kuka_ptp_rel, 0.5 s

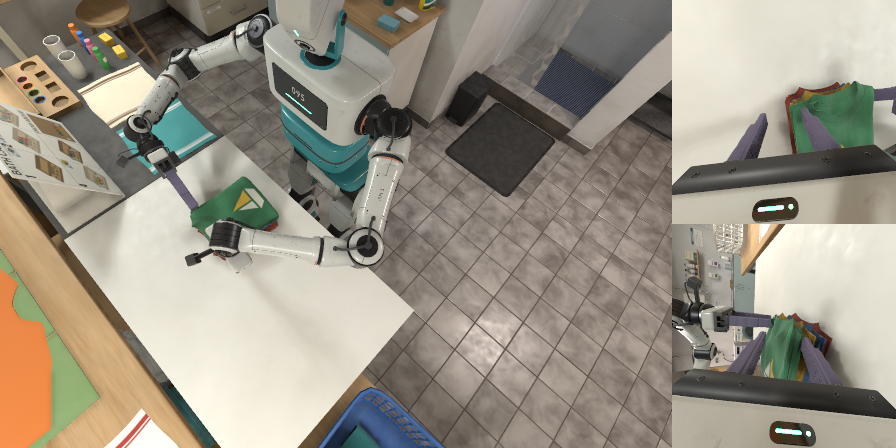R joints 49 48 -53 92 -62 58 25, 504 -80 105, 8 89 -46, -4 -45 -89, 66. L joints 76 32 -73 85 -92 86 45, 516 104 68, -1 -27 -96, -9 -96 27, 63. Torso joints 396. Base. Camera 589 511 980, -35 -26 -90, -70 71 7

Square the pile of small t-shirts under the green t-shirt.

R: PTP_REL {A1 0.52, A2 -1.12, A3 -0.71, A4 0.20, A5 -1.20, A6 -0.93, A7 1.22}
R: GRIP(58.4)
L: PTP_REL {A1 -0.04, A2 -0.11, A3 0.08, A4 -0.19, A5 0.09, A6 -0.06, A7 0.04}
L: GRIP(53.2)
SET_base({forward 0.0, left 0.2, turn_left 0.05})
